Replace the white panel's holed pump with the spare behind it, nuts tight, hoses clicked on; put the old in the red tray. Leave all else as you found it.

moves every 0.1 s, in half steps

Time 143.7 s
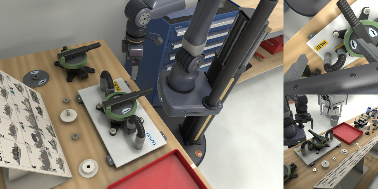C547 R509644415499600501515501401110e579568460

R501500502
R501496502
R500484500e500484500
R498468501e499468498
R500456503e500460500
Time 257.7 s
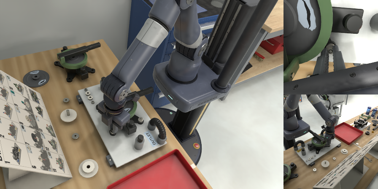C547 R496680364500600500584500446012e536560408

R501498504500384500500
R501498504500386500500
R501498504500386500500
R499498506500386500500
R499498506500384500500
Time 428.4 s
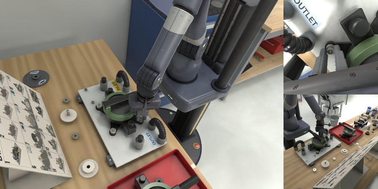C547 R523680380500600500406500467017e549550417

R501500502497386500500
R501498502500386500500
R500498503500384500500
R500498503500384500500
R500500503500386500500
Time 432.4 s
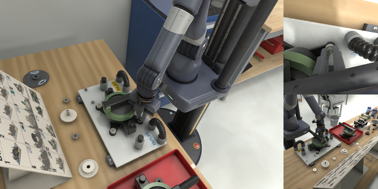C547 R523680380500600500577500436012e549550417

R500498503500614500500
R500498503500614500500
R500498503500614500500
R500498503500614500500
R500498503500616500500
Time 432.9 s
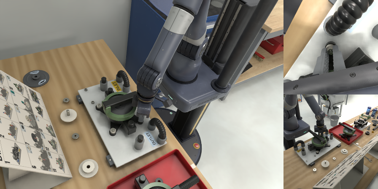C547 R523680380500600500480500402012e550550417

R500498503500618500500
R500498503500616500500
R500498503502616499500
R500498503502616499500
R500500503500606500510
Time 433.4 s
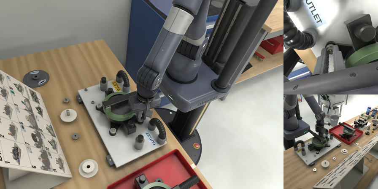C547 R523681380500600500404500472012e549550417

R500498503500568500505
R498498501500524500500
R498498501
R500500503500492500500
R501500502498450501500
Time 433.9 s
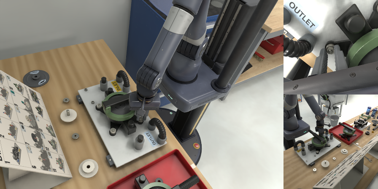C547 R523681380500600500401500485017e549550417

R500500500498408501500
R501498502500390500500
R500498503500384500500
R498498501500384500500
R500500500500386500500
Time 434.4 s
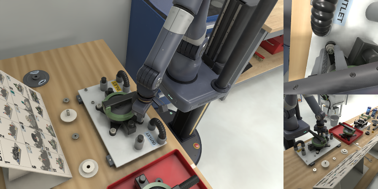C547 R523680380500600500464500407017e549550417

R501500502500386500500
R500498503499386498500
R500498503499384498500
R501500502498384501500
R501500502498386501500
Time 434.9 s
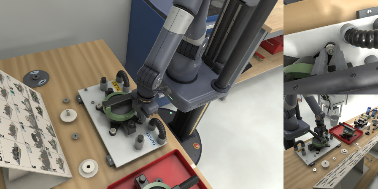C547 R524681380500600500567500425017e549550417

R498498501500386500500
R498498501500386500500
R500500503500384500500
R501500502500384500500
R501498502498386501500
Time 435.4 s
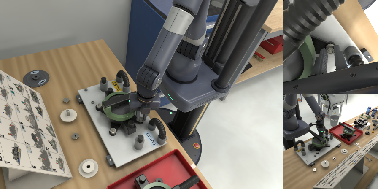C547 R523680380500600500599500513017e549550416

R501498502498384501500
R500498503500384500500
R498500501500384500500
R498500501500384500500
R501498502500386500500
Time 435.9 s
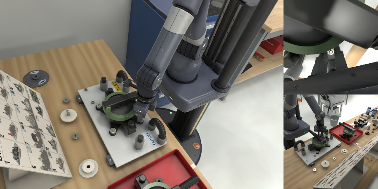C547 R523680380500600500523500597017e549550417

R501498502500386500500
R500498503497386500500
R500500503497392500491
R500500503500432500500
R501500502500476500500
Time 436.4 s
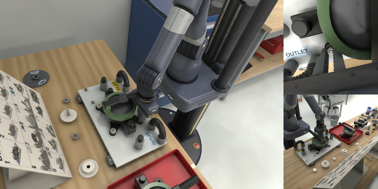C547 R523680380500600500443500582013e549550417

R500498503500496500500
hold
hold
R500500503500550500500
R500500503500598500500
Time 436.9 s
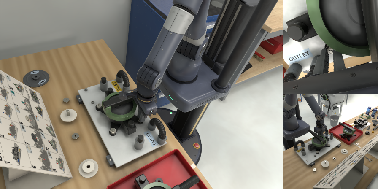C547 R523680380500600500456500590012e550550417

R500500503500612500500
R500500503500614500500
R500500503502616499500
R500500503502614499500
R500500503502614499500
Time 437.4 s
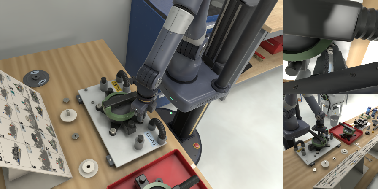C547 R523680380500600500558500582012e549550417

R500500503500616500500
R500500503500614500500
R500500503502614499500
R500500503502614499500
R500500503502618499500
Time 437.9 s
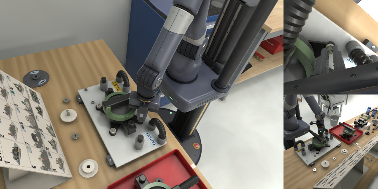C547 R523680380500600500597500475012e549550417

R500500503502616499500
R500500503500614500500
R500500503500616500500
R500500503500616500500
R500500503502616499500
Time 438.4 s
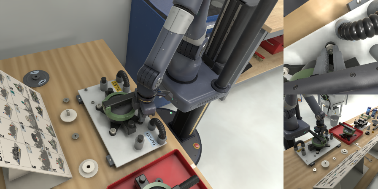C547 R523680380500600500523500403012e550550417

R500500503502614499500
R500500503500616500500
R500500503500614500500
R500500503500614500500
R500500503500614500500
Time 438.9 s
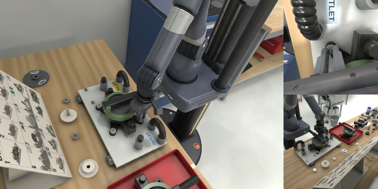C547 R523680380500600499424500435012e549550417

R500500503500616500500
R500498503502608499510
R500498503502568499505
R498498501500524500500
R500500500
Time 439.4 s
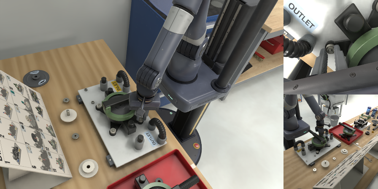C547 R523680380500600500400500492017e549550417

R500500500500492500500
R501500502500450500500
R500498503498406501500
R500498503498388501500
R498498501500386500500
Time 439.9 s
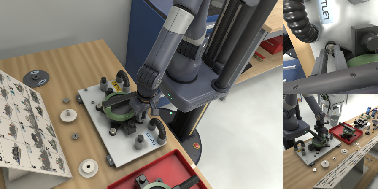C547 R523680380500600500428500430017e549550417

R500500500500386500500
R501500502500386500500
R501500502500384500500
R500498503500384500500
R500498503497384500500
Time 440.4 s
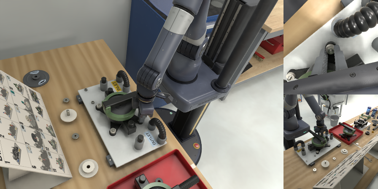C547 R523680380500600500528500404017e549550417

R501498502499384498500
R500500500500386500500
R498500501498384501500
R500498503498386501500
R500498503500384500500
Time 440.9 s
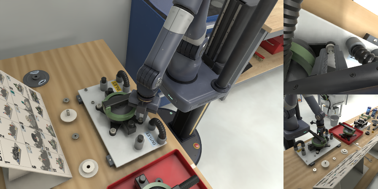C547 R523680380500600500598500480017e550550417

R501500502500386500500
R500500500500384500500
R500498503498384501500
R500498503498382501500
R500500503500384500500
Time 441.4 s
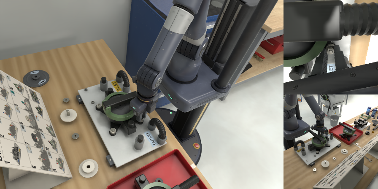C547 R523680380500600500562500578017e550549417

R500500500500386500500
R500498500498386501500
R501498502498384501500
R500500503500384500500
R500500503500392500483
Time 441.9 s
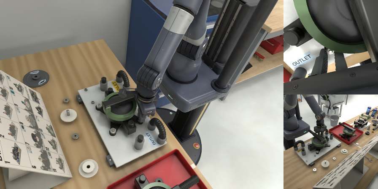C547 R523680380500600500460500592017e549550417

R500498503500434500500
R501498502500478500500
hold
R500498503500508500500
R500498503500550500500
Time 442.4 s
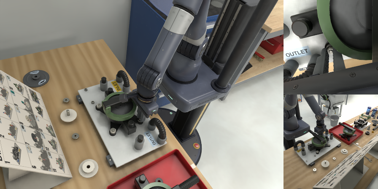C547 R523680380500600500448500586012e550550417

R500498503500594500500
R500498503500614500500
R500498503500618500500
R500498503500618500500
R500498503500616500500
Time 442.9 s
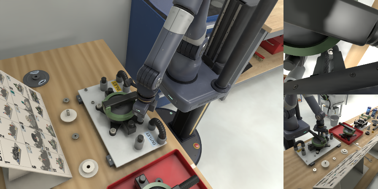C547 R523680380500600500541500591012e550550417

R500498503500616500500
R500498503502616499500
R500498503502618499500
R500498503500616500500
R500500503500616500500
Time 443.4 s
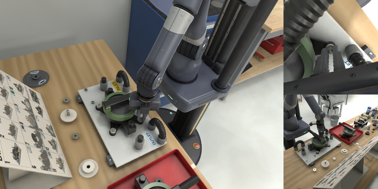C547 R523680380500600500600500493012e549550417

R500500503500616500500
R500500503502618499500
R500500503502616499500
R500498503500616500500
R500498503500616500500
